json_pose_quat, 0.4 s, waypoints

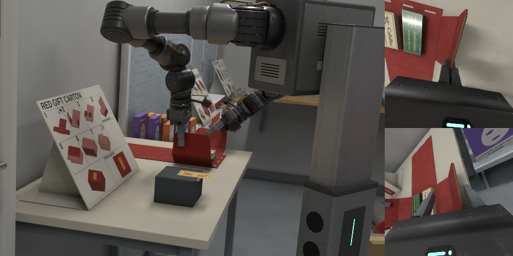R 530 -56 55, 37 68 -63, 55 -71 -44, 69. L 360 226 88, 1 -13 -99, -61 79 -11, 2. Base. Camera -1063 1398 506, 75 -64 -20, -64 -77 7
{"right": {"position": [0.530, -0.056, 0.055], "rotation": [0.319, -0.879, -0.207, -0.287], "gripper": 0.069}, "left": {"position": [0.360, 0.226, 0.088], "rotation": [0.015, 0.319, -0.946, 0.061], "gripper": 0.002}, "base": [0.000, 0.000, 0.000]}

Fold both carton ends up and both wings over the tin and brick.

{"right": {"gripper": 0.015}, "left": {"position": [0.360, 0.225, 0.088], "rotation": [0.017, 0.314, -0.947, 0.062], "gripper": 0.000}}
